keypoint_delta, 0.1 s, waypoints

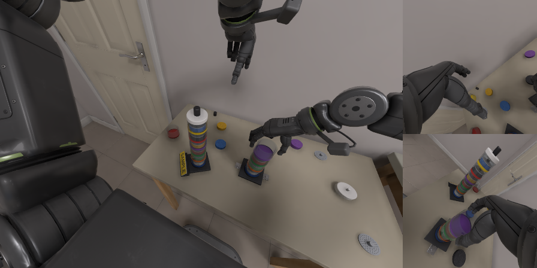R 193 328 234, 0 100 0, -90 0 44, 66, tips 12 0 104, 20 79 105, 5 79 105, -9 34 55, -18 33 50. L 100 156 352, 0 100 0, -44 0 -90, 81, tips 13 11 103, 20 -89 104, 5 -90 105, -9 -33 59, -18 -32 55. Base. Camera 488, 0 75 66, 100 0 0

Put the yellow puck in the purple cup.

R501500500501501498493500502t500500500i500501500m500500500r500500500l500500500 L499500500502500500504500499t500500500i500500500m500500500r500500498l500500497 B500500500
